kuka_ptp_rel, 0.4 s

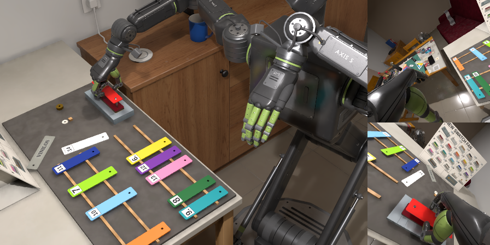R joints 81 119 -88 110 89 -48 4, 292 -579 912, -3 -1 -100, 98 -20 -2, 19, tips 17 23 107, 17 69 108, 6 45 62, -10 43 56, -22 42 51. L joints 131 36 -79 115 99 -101 80, 365 92 1192, 0 0 -100, -100 0 0, 96, tips 15 12 123, 21 -106 124, 4 -106 125, -13 -107 122, -28 -104 102. Torso joints 364. Base. Camera 1088 570 1945, -53 -54 -65, -67 74 -6

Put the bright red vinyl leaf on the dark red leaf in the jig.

R: PTP_REL {A1 -0.27, A2 -0.16, A3 -1.36, A4 -0.23, A5 -0.41, A6 1.54, A7 -0.04}
R: GRIP(4.0)
